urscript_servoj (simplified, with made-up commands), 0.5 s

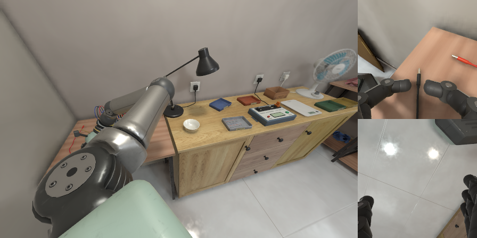R joints -9 107 -8 135 -66 0 45, 323 -411 -5, 0 0 -100, 0 100 0, 126, tips 0 -75 145, 23 74 147, 0 74 147, -23 74 147. L joints 97 26 111 105 29 42 33, 15 641 37, -80 -10 -59, -2 99 -14, 15, tips 0 18 129, 23 -101 131, 0 -16 130, -23 -103 129. Torso joints 603. Base. Head 45 38. Camera 114 61 553, 55 56 -62, 71 -71 0
right: servoj([-0.1572, 1.8612, -0.1326, 2.3485, -1.1606, 0.0054, 0.7824])
right: rq_move(0)
right: set_thumb([0.000, -0.075, 0.145])
right: set_index([0.023, 0.074, 0.147])
right: set_middle([0.000, 0.074, 0.147])
right: set_ring([-0.023, 0.074, 0.147])
left: servoj([1.6899, 0.4483, 1.9291, 1.8407, 0.5143, 0.7389, 0.5715])
left: rq_move(224)
left: set_thumb([0.000, 0.018, 0.129])
left: set_index([0.023, -0.101, 0.131])
left: set_middle([0.000, -0.016, 0.130])
left: set_ring([-0.023, -0.103, 0.129])
set_torso([0.603])
set_base([0.000, 0.000, 0.0000])
set_head([0.7859, 0.6645])

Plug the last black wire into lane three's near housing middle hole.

right: servoj([-0.1561, 1.8615, -0.1336, 2.3490, -1.1605, 0.0054, 0.7825])
left: servoj([1.6581, 0.4811, 1.9663, 1.8494, 0.5092, 0.6639, 0.5653])
left: set_index([0.023, -0.104, 0.129])
left: set_middle([0.000, -0.015, 0.130])
set_base([0.000, 0.000, -0.0001])
